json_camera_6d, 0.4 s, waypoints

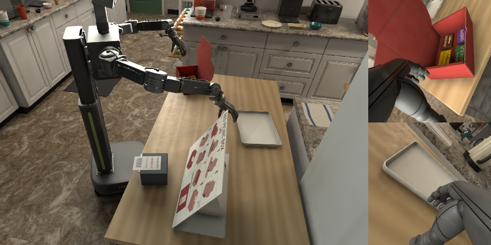R 230 -26 1340, -3 77 63, 99 10 -8, 66, tips 13 0 105, 18 79 105, 3 79 105, -11 80 102, -23 80 90. L -47 -492 1766, -1 78 63, -79 -39 47, 81, tips 12 11 103, 18 -89 104, 4 -89 105, -11 -90 102, -23 -88 86. Base. Camera 1757, 3 -77 -63
{"right": {"position": [0.230, -0.026, 1.340], "rotation": [0.129, -0.627, 0.768, 0.991, 0.103, -0.083], "gripper": 0.066, "thumb": [0.013, 0.000, 0.105], "index": [0.018, 0.079, 0.105], "middle": [0.003, 0.079, 0.105], "ring": [-0.011, 0.080, 0.102], "little": [-0.023, 0.080, 0.090]}, "left": {"position": [-0.047, -0.492, 1.766], "rotation": [-0.608, 0.491, -0.624, -0.794, -0.389, 0.467], "gripper": 0.081, "thumb": [0.012, 0.011, 0.103], "index": [0.018, -0.089, 0.104], "middle": [0.004, -0.089, 0.105], "ring": [-0.011, -0.090, 0.102], "little": [-0.023, -0.088, 0.086]}, "base": [0.000, 0.000, 0.000]}

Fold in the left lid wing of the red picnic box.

{"right": {"position": [0.212, -0.045, 1.321], "rotation": [0.129, -0.627, 0.768, 0.991, 0.103, -0.083], "gripper": 0.074, "thumb": [0.013, -0.004, 0.105], "index": [0.018, 0.083, 0.106], "middle": [0.003, 0.083, 0.105], "ring": [-0.010, 0.084, 0.102], "little": [-0.024, 0.083, 0.088]}, "left": {"position": [0.002, -0.520, 1.844], "rotation": [-0.748, 0.403, -0.527, -0.657, -0.337, 0.675], "gripper": 0.081, "thumb": [0.012, 0.011, 0.103], "index": [0.018, -0.089, 0.104], "middle": [0.004, -0.089, 0.106], "ring": [-0.010, -0.089, 0.102], "little": [-0.024, -0.088, 0.086]}, "base": [0.000, 0.000, 0.000]}
